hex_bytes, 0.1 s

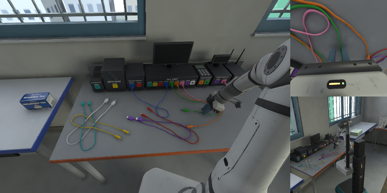R 348 585 450, -33 94 10, -28 0 -96, 18. Base. Head 17 46. Camera 603, 0 72 70, 100 0 0

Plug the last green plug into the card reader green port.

7AB7FD7177DA7EB80FD59800800800800800
